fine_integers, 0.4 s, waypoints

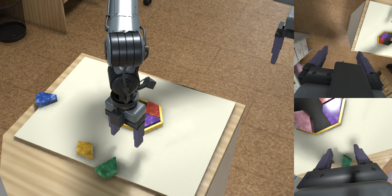R 542 -345 74, -1 1 -100, 14 99 0, 66. L 390 14 340, 0 0 -100, 0 -100 0, 94. Camera 1213 38 955, -65 -31 -69, -44 90 0
54165,-34544,7372,-2215,-31283,-78,6643,38977,1434,33973,-31400,-17,-7,9400

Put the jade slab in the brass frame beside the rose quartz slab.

62246,-35719,6587,-7178,-30528,-26,6643,38930,1447,34005,-31409,-18,7,9400
